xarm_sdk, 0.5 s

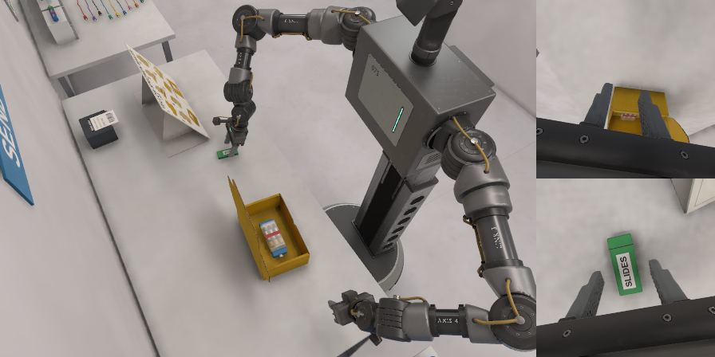R 500 -358 39, 34 -3 -94, -9 -100 0, 60. L 412 375 141, 8 -49 -87, 100 -1 9, 35. Base. Camera 722 588 1289, -21 -50 -84, -92 38 0
right.set_servo_cartesian([499.5, -358.2, 38.7, 180.0, -19.9, -5.3])
right.set_gripper_position(466)
left.set_servo_cartesian([411.8, 375.2, 141.4, 173.8, 29.2, 86.3])
left.set_gripper_position(270)
base.move(0.0, 0.0, 0.0)

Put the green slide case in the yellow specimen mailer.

right.set_servo_cartesian([507.1, -358.9, 17.6, 180.0, -20.1, -5.3])
left.set_servo_cartesian([411.7, 375.5, 141.2, 173.8, 29.2, 86.3])
